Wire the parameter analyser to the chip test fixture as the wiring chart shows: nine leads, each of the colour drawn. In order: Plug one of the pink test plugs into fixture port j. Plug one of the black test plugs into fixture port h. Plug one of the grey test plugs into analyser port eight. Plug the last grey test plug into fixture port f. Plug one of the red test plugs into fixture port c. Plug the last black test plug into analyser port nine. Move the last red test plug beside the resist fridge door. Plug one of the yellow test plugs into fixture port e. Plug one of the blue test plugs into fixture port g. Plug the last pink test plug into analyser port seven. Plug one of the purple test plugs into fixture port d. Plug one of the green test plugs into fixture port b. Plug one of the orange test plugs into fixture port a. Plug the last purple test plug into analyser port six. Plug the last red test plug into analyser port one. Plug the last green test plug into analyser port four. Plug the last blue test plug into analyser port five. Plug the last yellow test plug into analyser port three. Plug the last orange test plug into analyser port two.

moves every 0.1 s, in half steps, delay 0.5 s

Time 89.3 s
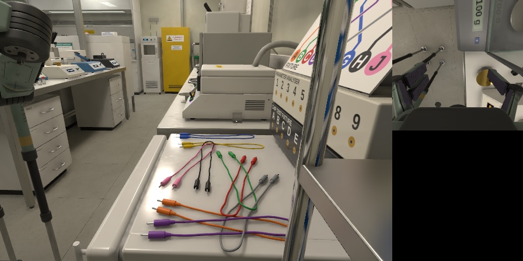C519 R341524331500600500488500401120e409492383

hold
R509500509
R526502522500500500491
R551506540500498498500
R572508553500498496479
R586508564500496496500e560506587
R595510571500494494474e556488612
R601512575501492490500e552492618
R601512577501490488474e544502613
R601510575501490488500e536504617
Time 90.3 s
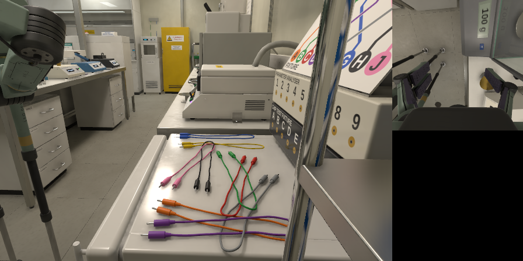C519 R348525337501600500489500401110e414494388

R601510575501490488478e519486632
R603510578501490488500e512494635
R601510577501490488478e500494634
R601512575503492490500e493502628
R601510577503492488486e479494629
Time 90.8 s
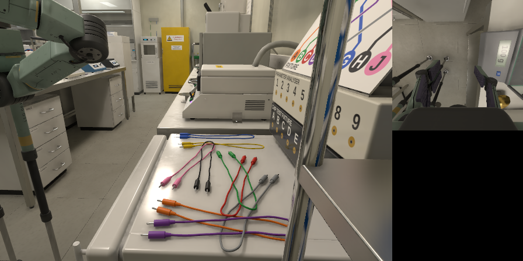C519 R371528354507600499494499400073e428494415

R603510578503490488500e473500624
R599510575501490488495e470510610
R601510575501490488500e466514604
R601508577503490488500e451494601
R603508578503490488500e447496590
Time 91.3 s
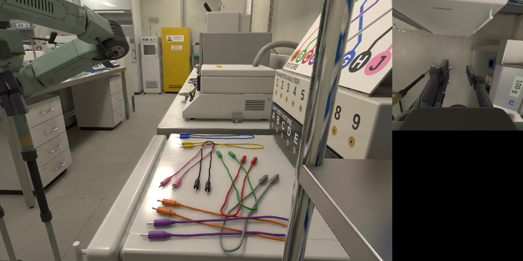C519 R399531376517599500503500400038e430494449

R601508575503490488500e458514575
R599506573501492488500e469530562
R593504569503494490500e462508555
R578504560503496492500e459490543
R559502544e470492530
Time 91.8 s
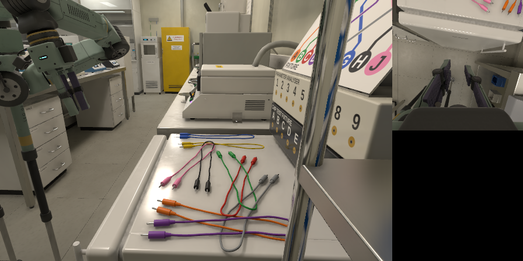C519 R425533396526596503512500401031e421495479

R538500527500498498500
hold
hold
R500500498500500498500
hold
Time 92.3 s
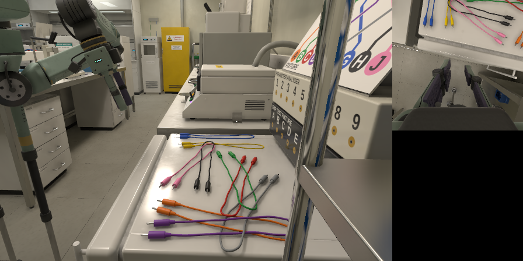C519 R448535413533594506517501402031e411497495

R500500500
B503499500
B512497500
B524494500
B537491500
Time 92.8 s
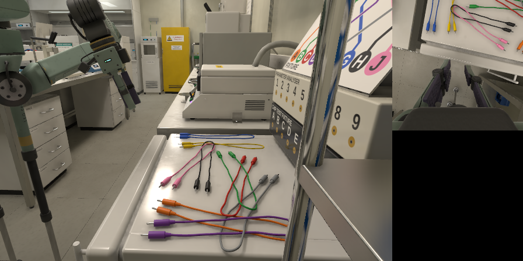C519 R451535416534594506518500402031e409498497

B547489500
B555487500
B561485500
B564485500
B566484500
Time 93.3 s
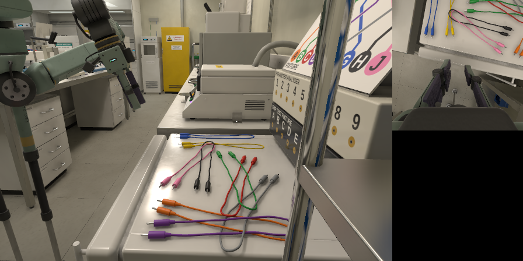C519 R457535413534594506518500402031e413498496

B565485501
B560486501
B553487500
B545489500
B535491500
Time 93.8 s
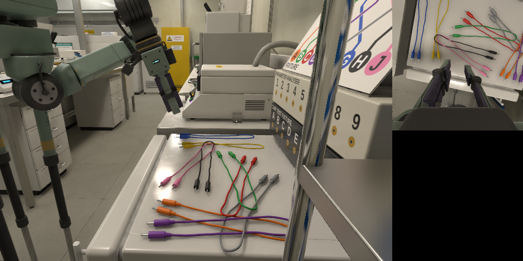C519 R483535404534594506518500402031e441498485

B523494500
B511497500
hold
hold
hold
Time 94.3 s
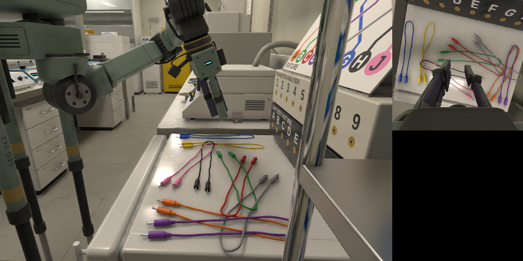C519 R514535393534594507518500402031e470498475

hold
hold
hold
R486502493500512500496
R473506486500526502491
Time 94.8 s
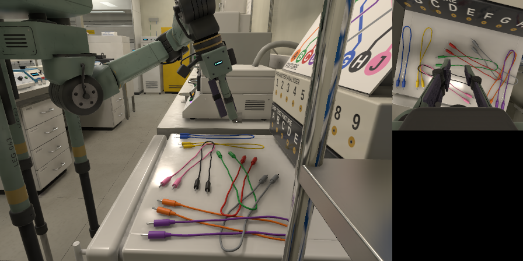C519 R518535391534594506518500402031e476498473

R463508481500544502500
R461510479500558502494
R459514479500570504500e501550518
R461516479502574504500e503552516
R459518479502576504500e507558511
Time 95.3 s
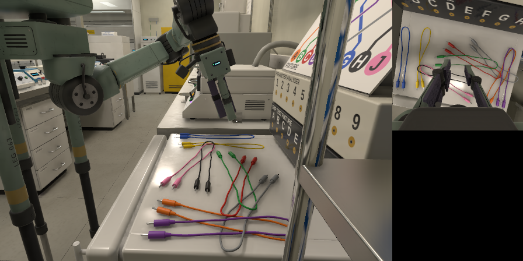C519 R516535390534594504513500401029e476498473

R457520479502576504500e510558505
R457522479502576504500e512558499
R457522479502576504500e515554493
R456524477504578502500
R455526479504578502500e511528493
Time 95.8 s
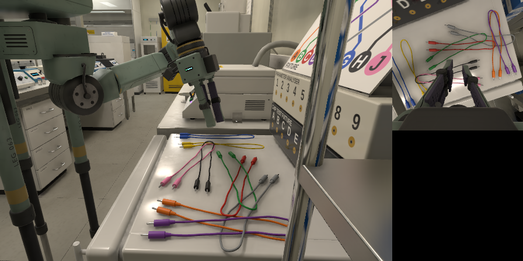C519 R507538386530595489463500407020e476509477

R457526481504576502500e506512494
R459526481504576502500e515518485
R461528481504576500500e526534476
R463532481504574500500e520518479
R461540483502566500500e513506483
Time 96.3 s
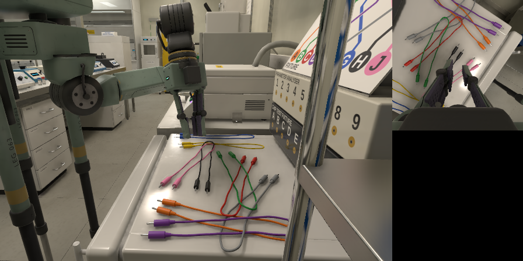C519 R495544379512596474409501459020e480524477

R461544483502554498500
R471544488502530500500
R484538493500510500500e500518496
R494522498
R498508500500500500500
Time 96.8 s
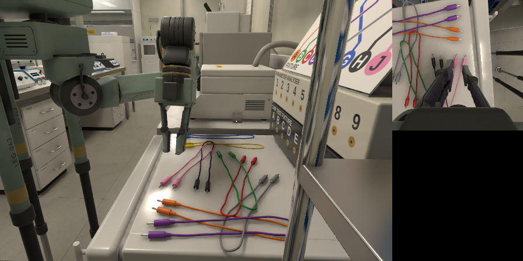C519 R485551375495597475402500518020e484529472

R500500500
hold
R500500502
R503506512504500498500
R508514523508500497500
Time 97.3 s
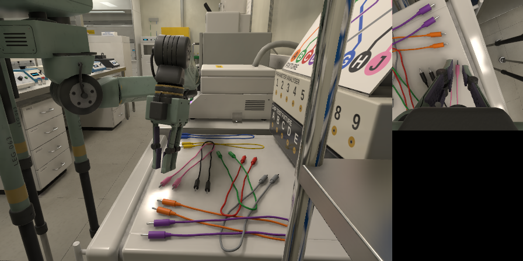C519 R479561372490597478409500542020e485533471

R510520527515502493500
R508524523517502491500
R505528512515502491500
R502532506
R500528504504502498500
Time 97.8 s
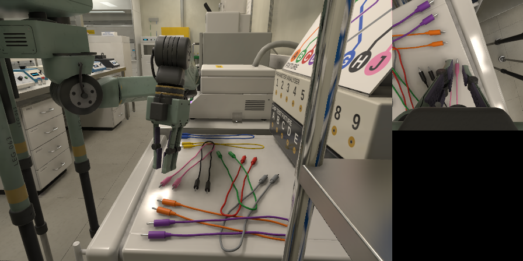C519 R479561373490597479409500542020e485533471

R500520502
R500512500
R502508498500500500480
R504506498
R506506498
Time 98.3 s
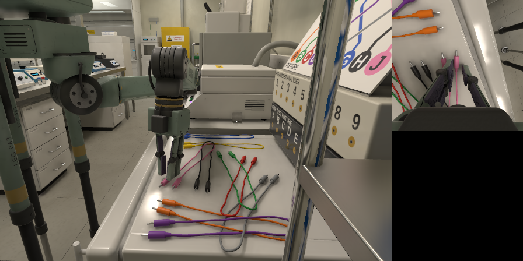C519 R481569378495599490410500544020e485531471

hold
R500504500
hold
hold
hold
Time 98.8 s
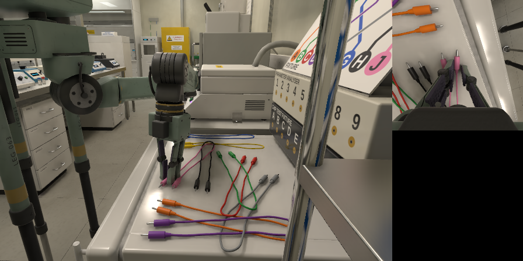C519 R482571377496599491410500544013e485533471

hold
R491490483
R483474461e533472462
R475454434e549450431
R472440416500498500500e555440410
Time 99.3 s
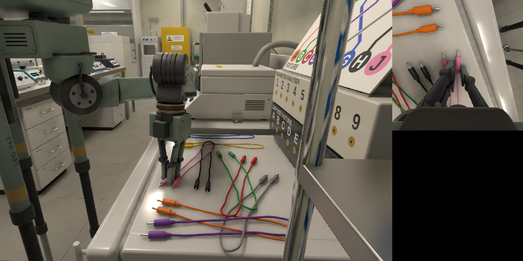C519 R482571377496599491410500544011e485533471

R477430400498490500500e552432395
R487432397498478500500e538428392
R505436402498458500500e523426403
R522446413498440500500e510430422
R539460431498426502500e500440446
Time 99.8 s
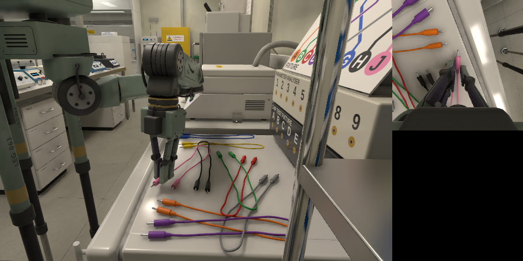C519 R478564368496600491410500544011e491527463

R550472447498422500500e495450464
R563484462498422500500e492460477
R570490471498422498500e491464483
R578500482500422498500e493472485
R583504488500420498500e495480488
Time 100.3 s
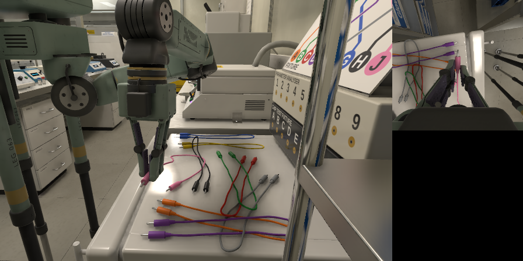C519 R479548343499600490401500511011e499508437

R589510494498422500500e503502488
R590514499498422500500e509518485
R592518503500422498500
R592520507502426498500
R600524509500432498500
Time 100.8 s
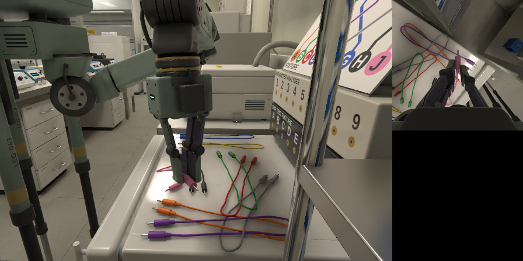C519 R496545335506600492417500444011e498498430

R607532512500440498500e505512482
R609534512500460498500e507518480
R599532511500480498500e509524481
R576526507e507520484
R550520506e505514490
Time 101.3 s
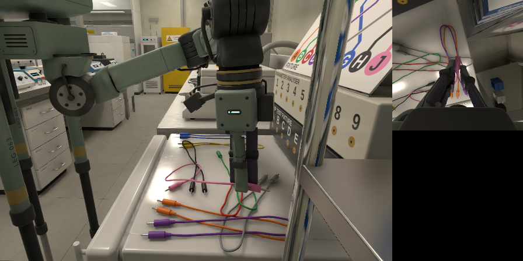C519 R520549335509600498472500404011e499499426

R524510502e502506494
hold
hold
hold
hold
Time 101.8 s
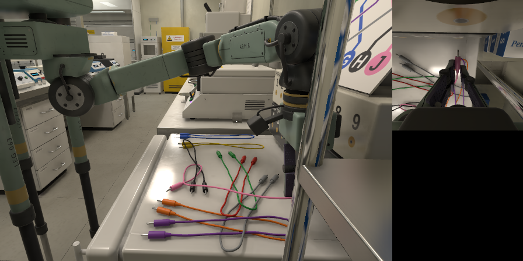C519 R544557337510600500498500400011e501504420

R506500498
R510500497
R514500497
R516500499
R514500499498500494500
R514500499499500490500
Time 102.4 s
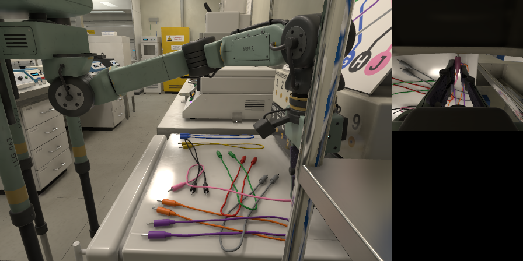C519 R546557338510599500497500400011e502505419

R516500499499500486500
R516498499499500488500
R516498499
R520498499498500494500
R518498499
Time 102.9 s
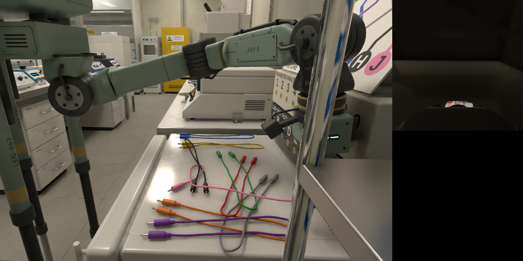C519 R549558337511599500497500400011e502506418

hold
R502498500498500498500
R498498500
R496498500500500500500
hold
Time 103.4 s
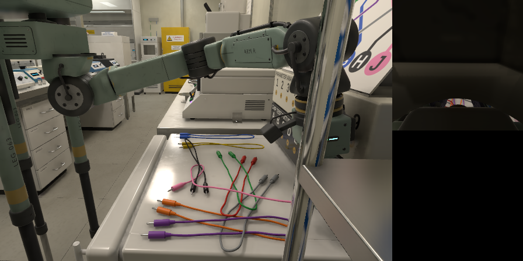C519 R551558337517599500497500400011e502505418

hold
R496498502500500500510
R496498500500500500509
R498498500
hold
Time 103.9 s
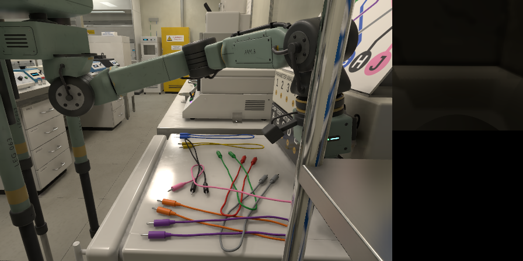C519 R551558337517598499497500400011e502505419

R498498502
R482484503e495484508
R464470505500504500500e491474519
R441460512500522500500e487474539
R428460523500542498500e486480557
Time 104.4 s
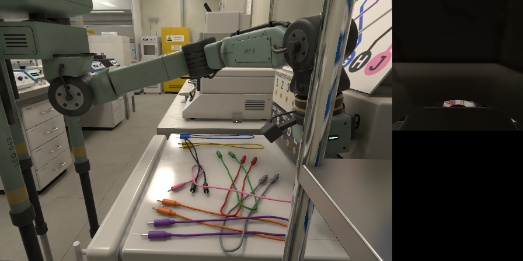C519 R550557337517599499497500400020e502505419

R430470531498560498500e487492571
R433480535498574498500e486504577
R435492539498580498500e486518579
R435500543500578498500e484528577
R432508549498580500500e482538579
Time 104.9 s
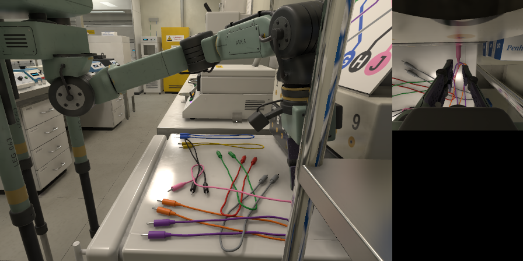C519 R543552338517598498491500400020e500501423

R432512553498580500500e480546579
R434520555498580500500e478552577
R436526555498578500500e479560567
R442536552498568502500e477564563
R446542550498556502500e474558558
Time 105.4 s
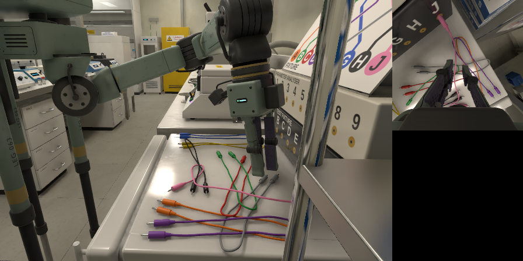C519 R526548348516598486435500424020e496503443

R461544535498532502500
R478538520500514502500
R491524507
hold
hold
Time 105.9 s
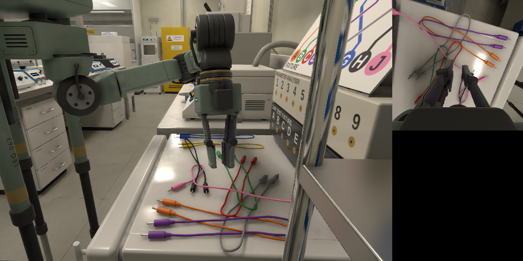C519 R509553362505597477402500483020e490516462

hold
R503508510506500500497
R505516520512502499500
R504522522518502499500
R503522518520500499500
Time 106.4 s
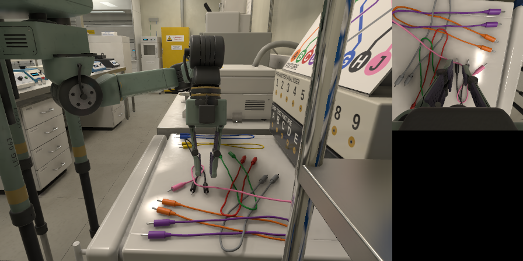C519 R503561367500597475400500498020e487524468

R501526510514500499500
R500528504506500500500
R500526502
R500520500
R500514500
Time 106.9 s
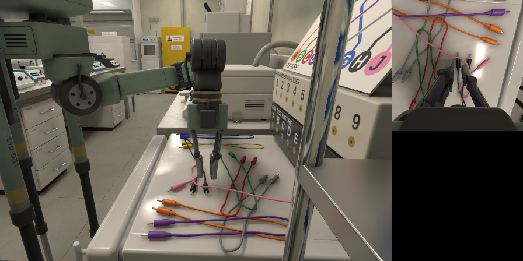C519 R504564370500599485400500498017e487522467

R500508500500500500483
R498504500
hold
R496502500
hold
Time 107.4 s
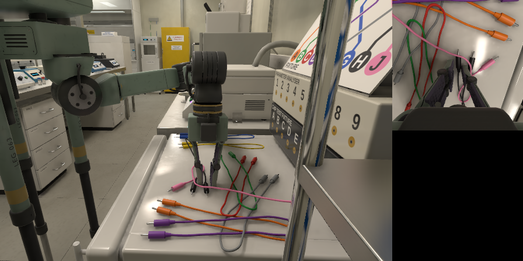C519 R504570371500599489400500498017e488523466

hold
hold
hold
hold
R504498522e487494515
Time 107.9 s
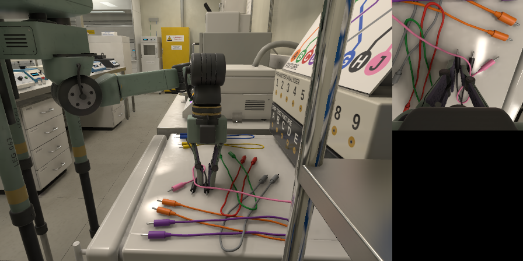C519 R504571371500599489400500498011e488524466

R511492541500494500500e476494530
R523482536500470500500e478482526
R531474514500444500500
R537472491502428500500
R538472475500422500500
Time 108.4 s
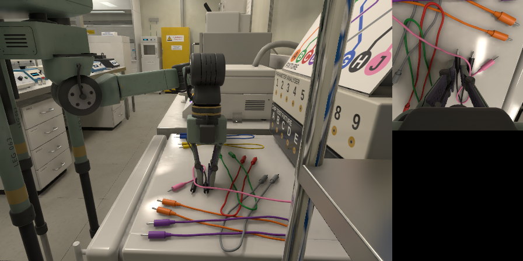C519 R504571371500599489400500498011e488524466

R539472463500420498500e523456458
R541472455500420498500e526454448
R544472449500420498500e526452440
R546476447498422500500e527460432
R548478445498424498500e525464432
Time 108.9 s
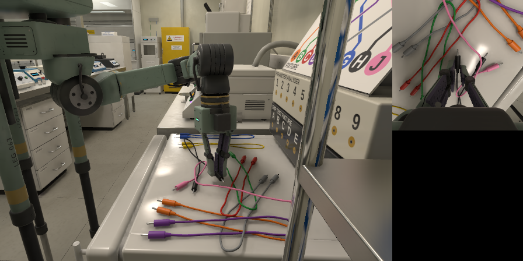C519 R511565376504599491409500458011e485519469

R554480444498424498500e526468424
R562486444500442498500e524480424
R568494449500460498500e521492427
R559502462498480498500e516502449
R543508481498494498500
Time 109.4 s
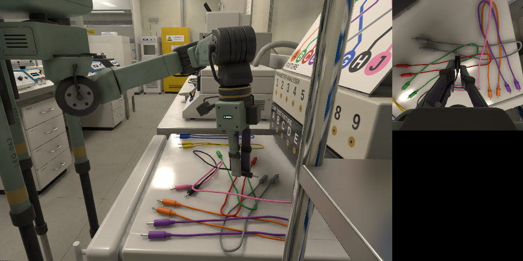C519 R522559363509599496459500409011e492507455

R525508494
hold
hold
hold
hold
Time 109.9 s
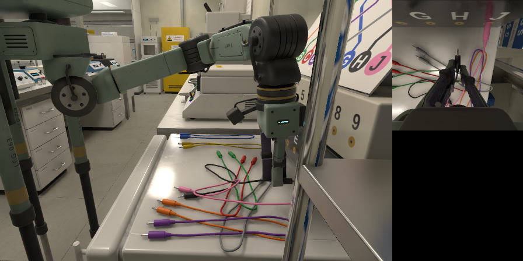C519 R537557351511599500497500400011e498503436

hold
hold
R510500501
R522500500500500502500
R526500498
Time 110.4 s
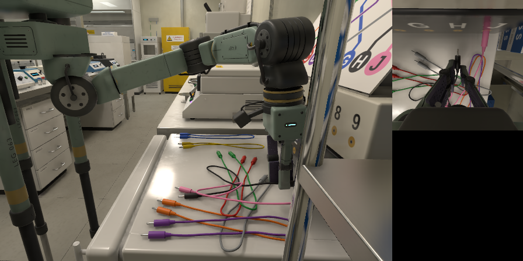C519 R540557351512599500497500400011e499504435

R526500498
R524500500
R522500500
R518500499
R516500499500500498500
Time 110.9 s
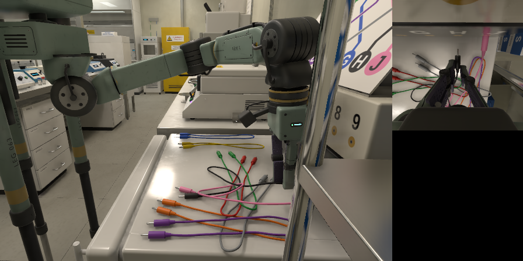C519 R542557351510599499497500400011e499505434

R516500499500500494500
R516500499501500492500
R516500499499500490500
R516498499499500488500e495490508
R518498499e498490502
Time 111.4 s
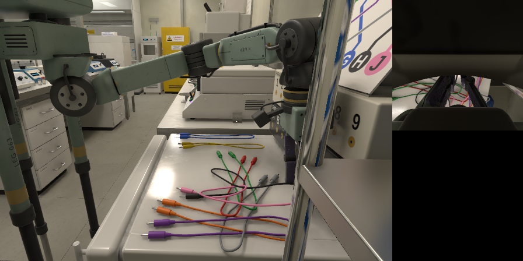C519 R548557350510599499497500400011e500506431

R520498499
hold
hold
R504498498498500498500
R498498500
